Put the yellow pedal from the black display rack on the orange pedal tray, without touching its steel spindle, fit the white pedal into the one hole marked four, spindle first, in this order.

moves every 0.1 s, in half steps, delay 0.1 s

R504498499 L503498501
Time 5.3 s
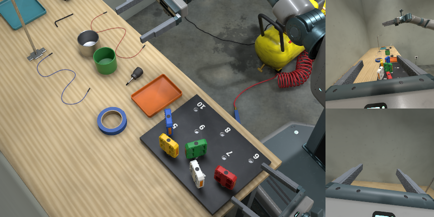C558 R462755484417507444444498583128e551768598 L546806377428507569569499572128e647868338

R507502493503500498500
R512508482509498492493
R521522461518496480500
R533542436529494465494
R544566413539492454500e532292395
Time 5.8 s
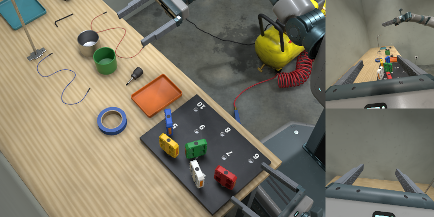C558 R464758480419516444443496582115e552761596 L546806377428507569569499572128e647868338

R551588399546490446495e525290361
R555604396544490445500e508322343
R554614402544490445496e475380347
R553620408542490449500e435448367
R553624415541490450496e400502384
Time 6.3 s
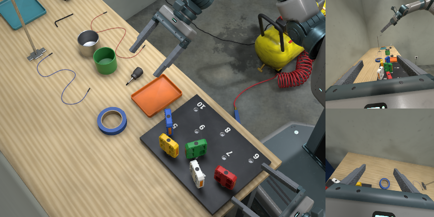C558 R473777460436560452437494577106e556723571 L547806376428507569569499572128e647868338

R552628420537490452500e392526390
R551630426536490453496e388542391 L503498501
R549630430534490457500e388560391
R547630434533492460496e388578391
R543632439530492462500e400578387 L503498501
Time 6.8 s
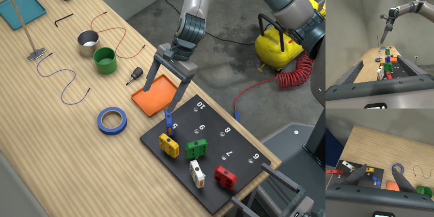C558 R483804444463588469430496571094e536726547 L547806376428507569569499572128e647868338

R541634443528494463500e418566379
R535628449524494468500e438554382
R528618456519496475500e451550398
R517594469513496484500
R509568482
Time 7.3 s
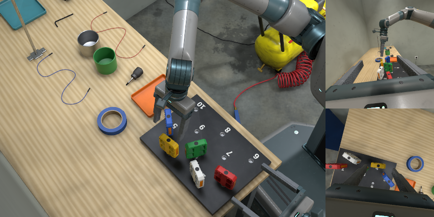C558 R490831433486598486427499568094e520739524 L546806376428507569569499572128e647868338

R504540492
hold
hold
R500500500
hold
hold
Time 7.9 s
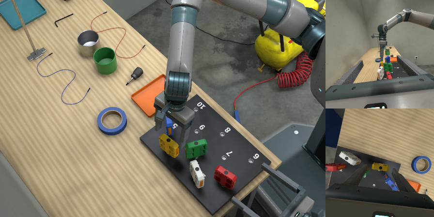C558 R491838431488598487426500567094e517743518 L547806376428507569569499572128e647868338

hold
hold
R504496502
hold
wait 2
R501498502
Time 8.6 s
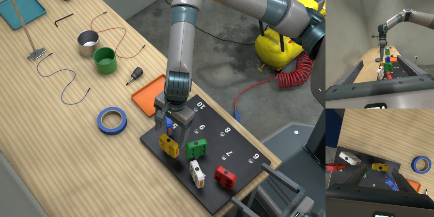C558 R491838431488598487426500567094e517743519 L547806376428507569569499572128e647868338

R500504500
R496514498
R489530495
R484544491
R483552490
R486556490
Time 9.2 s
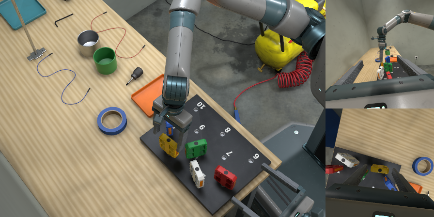C558 R489843430488598487426500567094e515745517 L547806376428507569569499572128e647868338

R489552491
R493548493e483538483
R497538495e485534489
R501528497e487530492
R500514500e493518493
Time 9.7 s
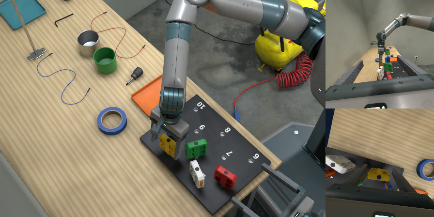C558 R486853428488599487426500567094e512751513 L547806376428507569569499572128e647868338

hold
hold
R503498501500500500465
hold
hold
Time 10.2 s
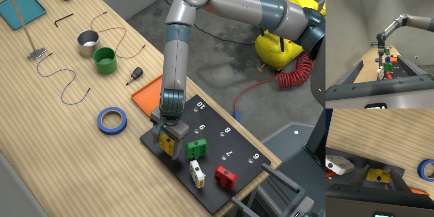C558 R486855428488598487426500567074e512753513 L547806376428507569569499572128e647868338

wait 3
R501494502
R501486502
R501472502
R501456502
R498432504500502500500
R489414512499506503500
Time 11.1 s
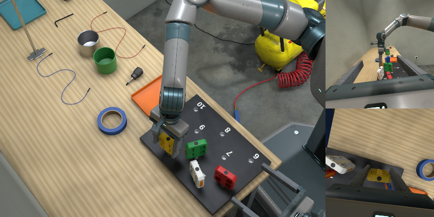C558 R486852428488598487426500567075e512752514 L546806376428507569569499572128e647868338

R463414538496516508500
R437430568493528515500
R421458596490538521500
R417482616490544524500
R426496629489548527500
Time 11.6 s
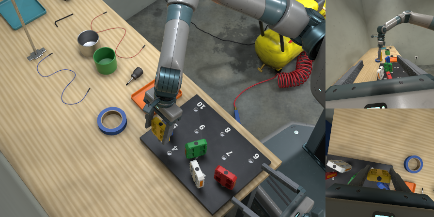C558 R478837437480597486436498576075e516745524 L547806376428507569569499572128e647868338

R438500638489550527500
R449500645491552528500e526506604
R460500647491552528500
R474502649491550528500
R487502650489550527500
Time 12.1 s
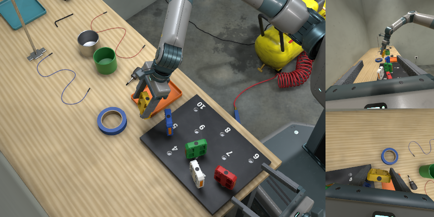C558 R464837465457590490467495594075e521745546 L547805377428507569569499572128e647868338

R504508646489548527500e533548611
R515518633490544524500
R518540600493532517500
R513558564497520509500
R509556530501510504500
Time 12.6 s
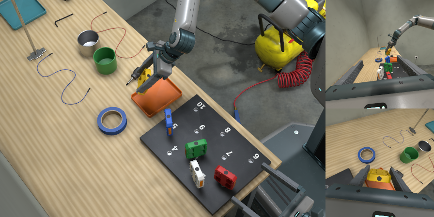C558 R464841493440580499499500600075e528755569 L547805377428507569569499572128e647868338

R505542511
hold
R506506501
hold
hold
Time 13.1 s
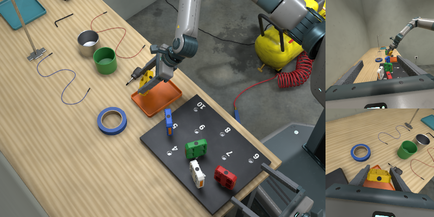C558 R464849497439579502503500600075e527759570 L546806377428507569569499572128e647867338

hold
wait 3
R503496498
hold
hold
hold
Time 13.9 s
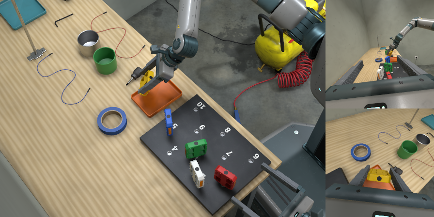C558 R465849497439579502503500600075e527759569 L546806377428507569569499572128e647867338

R503502501498500501504
R503510501
R504524499
R507534500
R519534499e488522494
R530532501
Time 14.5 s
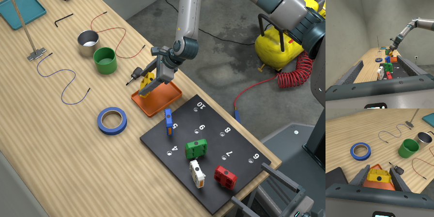C558 R465853497439579502503500600075e526760569 L546806377428507569569499572128e647867338

R539528500
R543532499
R542540500
R539546500
R534550500
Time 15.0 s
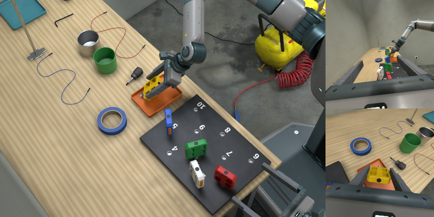C558 R471859497437578502503500600075e524764569 L547805377428507569569499572128e647868338

R530548501
R523544501
R517534500
R510520500
R507514503
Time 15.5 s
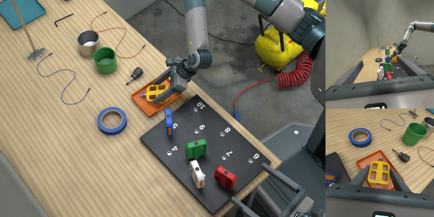C558 R476868496438578502503500600075e522768566 L546806377428507569569499572128e646868338

hold
hold
hold
R501504502499500498510 L492500506499504498493
R501502502499500498507 L479504512496510498475
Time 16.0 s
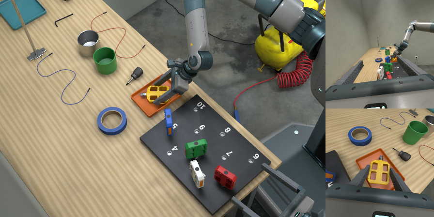C558 R477869497438578502503500600075e521768566 L547806377428507569569499572128e647868338

L459516521493520497500
R500496500 L442534528489528495483
R502494499 L431562533488532494500
R503492501 L429586535487532492486
R503488501 L433604534488530494500
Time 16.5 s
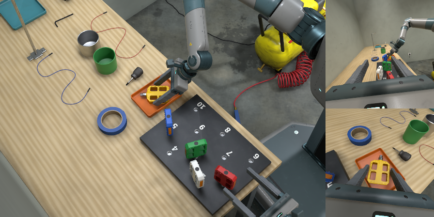C558 R477869497438579502503501600082e521768566 L537811381439512578579500562086e636864339

R503482501 L441612531488528494489
R503472501 L446620528489526495500e447498536
R503458501e510486510 L451622524489524495490e450500537
R502436503e519478521 L456624521492522496500e453500537
R502416510e531476534 L460624520492518496496e458500534
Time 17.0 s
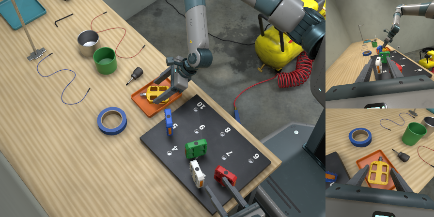C558 R477866497438579502503501600082e523767568 L524834387457521588590501544051e625863346

R506406537e553492566 L466610528492514496500
R508408565e572520596 L470588538493510497500
R511428582e579556611 L479558536
R510448588e577596607 L486530529
R510464585e569644593 L493514517
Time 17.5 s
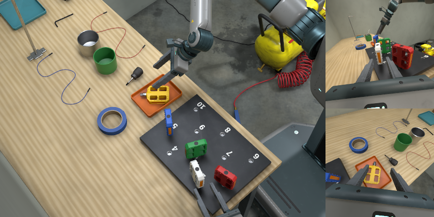C558 R478849505438579501503501600082e535768584 L517855393467525591594500534047e618863353

R509472576e558688577 L497506509
R509476572e551698545
R508480568e544674525 L501498502
R508482560e536624509
R507486546e525576505
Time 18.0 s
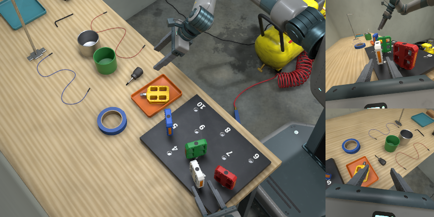C558 R479842521439579500502502600082e548805599 L515857395467526591594500534047e617864354

R506490530e514538500
Re504510499
hold
hold
hold
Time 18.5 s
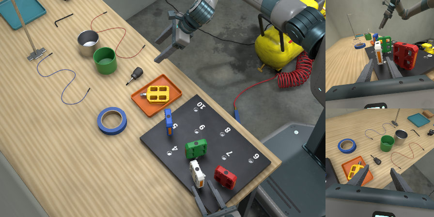C558 R480841527439579501503501600082e552816600 L515857396467526591594500534047e617864354

hold
hold
hold
L504496499
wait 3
L500500507
L497504517
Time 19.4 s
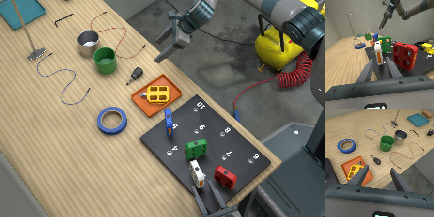C558 R480841527438579501503501600082e552815600 L516857396467526591594500534047e617864354

L490508531
L486512544
L485512549
L487512548
L489508540
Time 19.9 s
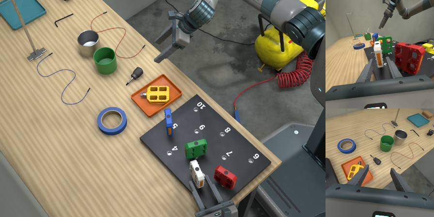C558 R479841527438579501503501600082e552815600 L513859402467526591594500534047e616866357

L492506527
L496504515
hold
hold
L503498501500500500463
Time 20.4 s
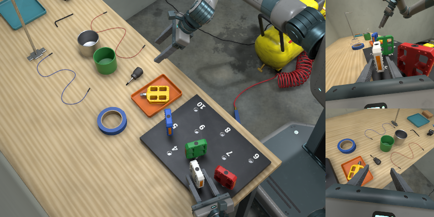C558 R479841527438579501503501600082e552815600 L511861407467526591594500534047e614867360

hold
hold
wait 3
L503492501
L503484501
L503468501
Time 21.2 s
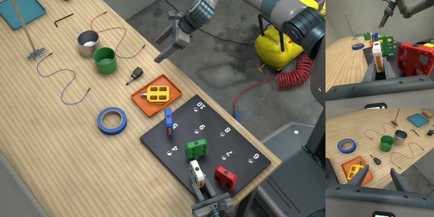C558 R479841527438579501503501600082e552815600 L511860408467526591594500534025e614867360

L498456501
L474446508500502500500
L446444520500506500500
L418458547500510500500
L406476572500514500500
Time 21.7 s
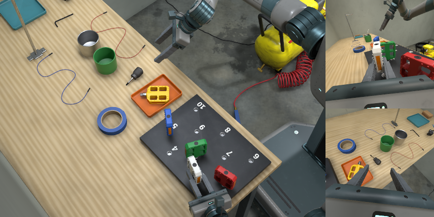C558 R480841527438579501503501600082e552815600 L508853409468526591594500533025e609862360

L410490599500514500500
L426498615498514501500e406430589
L450512610498510501500
L473526594498508501500
L491532560
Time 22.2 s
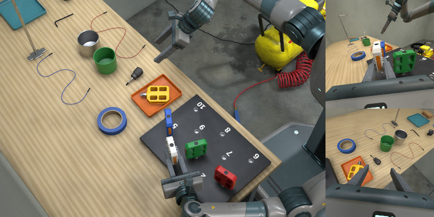C558 R479841527438579501503501600082e552815600 L490851428478526594597500523025e589846374

L499528530
L501518509
hold
hold
hold
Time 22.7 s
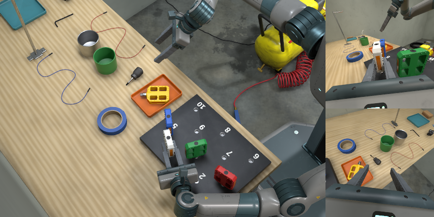C558 R480841527438579501503501600082e552815600 L489856435480526594598500521025e587847379

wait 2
L503500501
L504504502
L504508502
L504512499
L504512499
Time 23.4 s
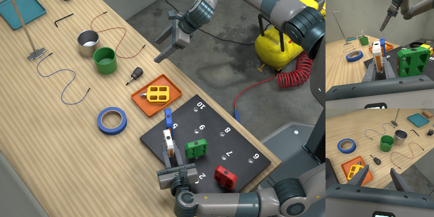C558 R479841527438579501503501600082e552815600 L489857436480526594598500521025e587847380

L504512499
L503514501
L503512501
L503508501
L503504501
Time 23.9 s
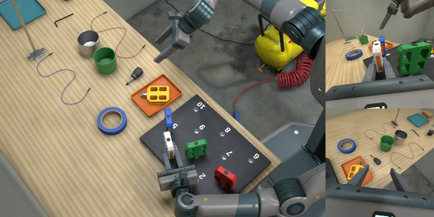C558 R479841527438579501503501600082e552815600 L489860435480526594598500521025e587847380

hold
hold
L503498501
hold
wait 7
L503498501500500500512
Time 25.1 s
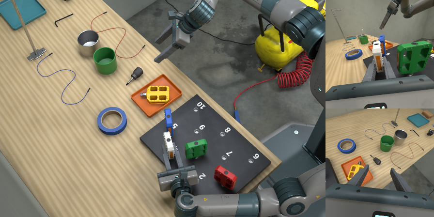C558 R480841527438579501503501600082e552815600 L489861435480526594598500521025e587847380

L503500501
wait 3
L504496499
hold
L504494499
L503494498
L504492492501500502500
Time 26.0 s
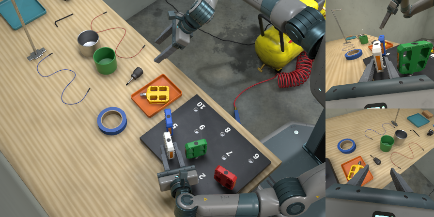C558 R479841527438579501503501600082e552815600 L489861435480526594598500521037e587848380

L506490481
L511488463
L514482446
L518478427
L527472413500500500503
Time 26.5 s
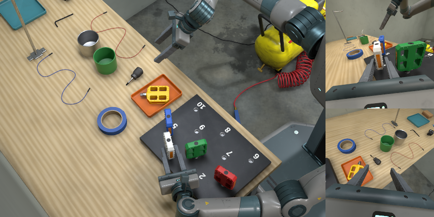C558 R479841527438579501503501600082e552815600 L490859431480526595598500521037e588847377

L545462403
L565456408500500500505
L584452427
L588456451
L576466472e549538469
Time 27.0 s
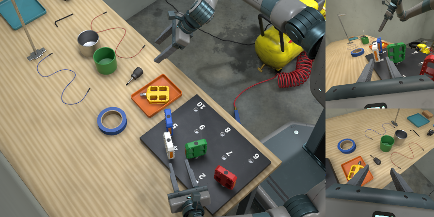C558 R479841527438579501503501600082e552815600 L499852413479526594598500522045e596849364

L553476485
L529486492
L513492498500502500503
L506496498
hold
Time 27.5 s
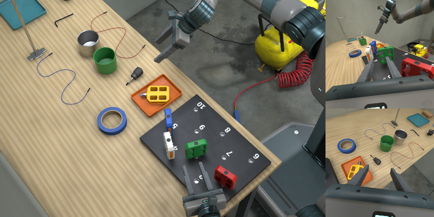C558 R479841527438579501503501600082e552815600 L509848409479526594598500521047e603855360

hold
hold
hold
hold
hold
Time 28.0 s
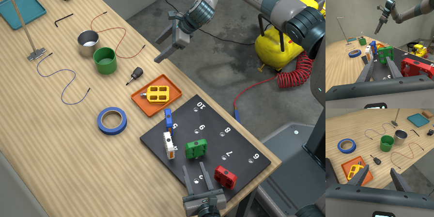C558 R479841527438579501503501600082e552815600 L509847409480526594598500521048e603854360

hold
hold
hold
hold
hold
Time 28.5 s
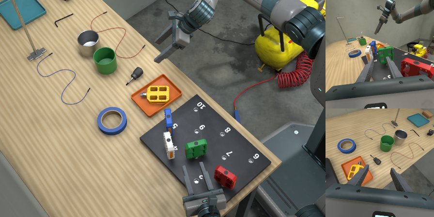C558 R479841527438579501503501600082e552815600 L509847409480526594598500521048e603854360

done
